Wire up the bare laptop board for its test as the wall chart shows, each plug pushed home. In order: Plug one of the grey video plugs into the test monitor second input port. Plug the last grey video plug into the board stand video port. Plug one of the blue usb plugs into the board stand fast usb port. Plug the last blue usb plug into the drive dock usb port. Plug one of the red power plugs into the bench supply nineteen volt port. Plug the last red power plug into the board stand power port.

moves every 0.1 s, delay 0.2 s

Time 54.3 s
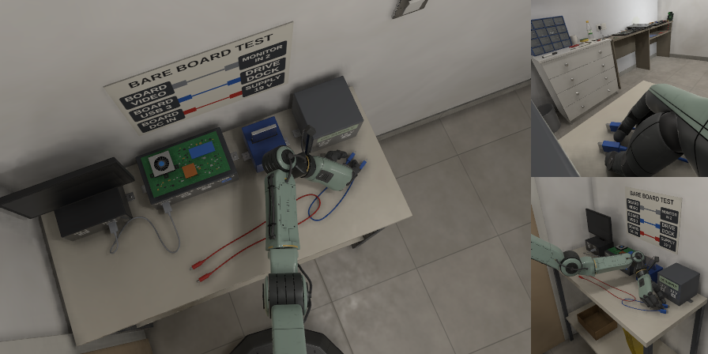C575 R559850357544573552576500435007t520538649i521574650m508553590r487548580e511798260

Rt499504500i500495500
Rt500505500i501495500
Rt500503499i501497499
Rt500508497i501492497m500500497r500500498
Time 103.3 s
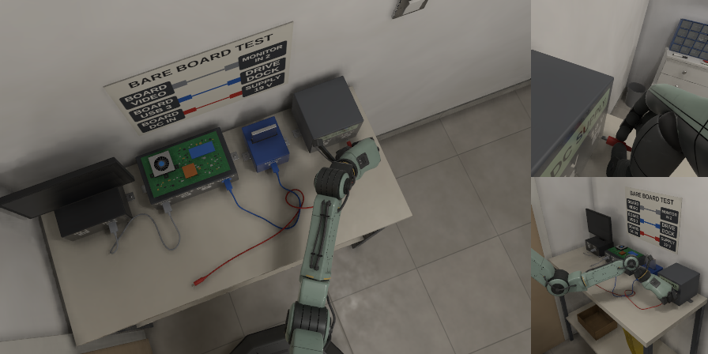C575 R560845365491592539592493538000t522542629i525566632m508554576r487552567e524812244

R498500504
R499500503
R498499503t501507497i502492495r500500501
Rt501508497i502491495
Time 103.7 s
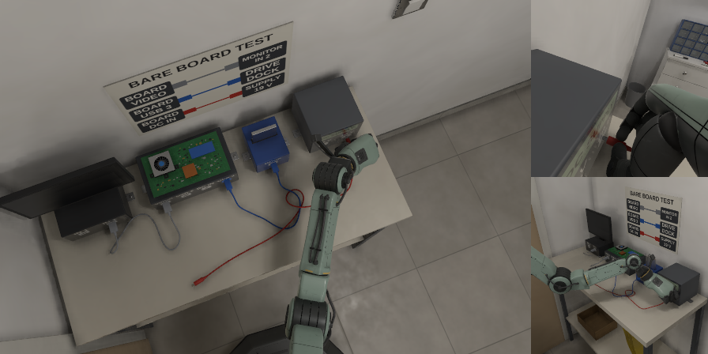C575 R560845367491592538592493538000t522542629i525566632m508554576r487552567e524810246

Rt502510496i502489494
Rt502511495i502488493
Rt503512494i503487492
Rt503513493i503486491
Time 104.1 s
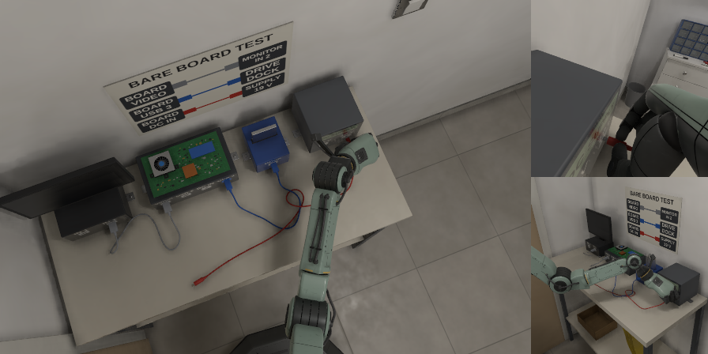C575 R560845367491592538592493538000t522542629i525566632m508554576r487552568e524810247

hold
Ri500485490
R498500501
hold
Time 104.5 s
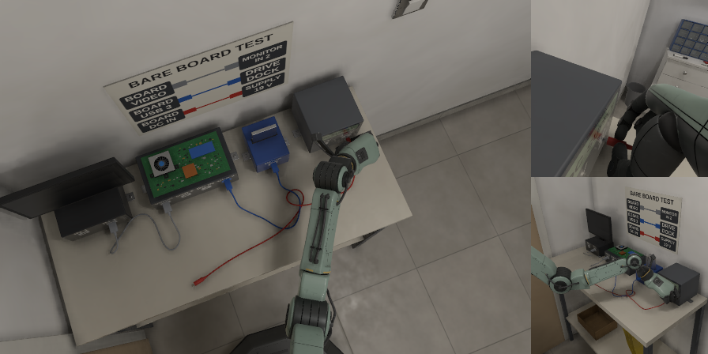C575 R560845367491592538592493538000t521543629i526566632m508554576r487552568e524810247

hold
Rt504516492i504483489
Rt505523487i505477484
Rt505524486i506476482
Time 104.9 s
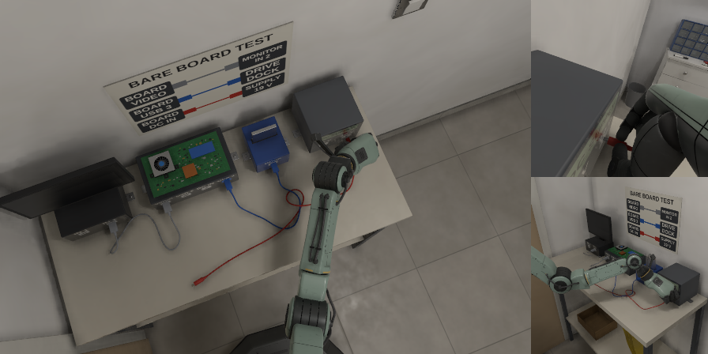C575 R560845367491592538592493538000t521543629i524566632m508554576r487552568e524810247

hold
R498500501500501500500
R498500502500502500500
R498499503500503500500
